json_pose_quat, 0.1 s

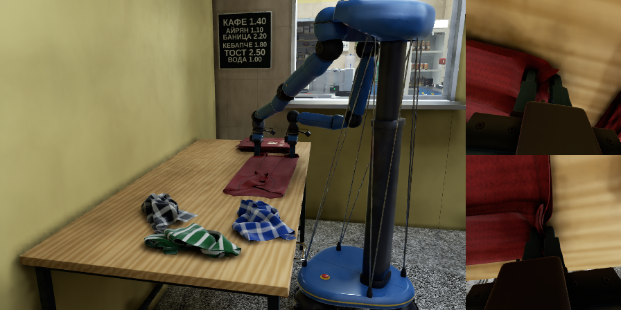R 420 -73 816, -2 4 -100, 44 -90 -5, 9. L 602 15 815, -5 10 -99, 44 -89 -11, 23. Base. Camera -669 1751 1359, 62 -74 -25, -77 -64 -2
{"right": {"position": [0.420, -0.073, 0.816], "rotation": [0.023, -0.974, -0.226, 0.004], "gripper": 0.009}, "left": {"position": [0.602, 0.015, 0.815], "rotation": [0.055, -0.972, -0.226, 0.014], "gripper": 0.023}, "base": [0.000, 0.000, 0.000]}

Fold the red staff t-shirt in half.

{"right": {"position": [0.420, -0.073, 0.813], "rotation": [0.022, -0.974, -0.226, 0.006], "gripper": 0.008}, "left": {"position": [0.601, 0.015, 0.811], "rotation": [0.053, -0.972, -0.227, 0.013], "gripper": 0.021}}
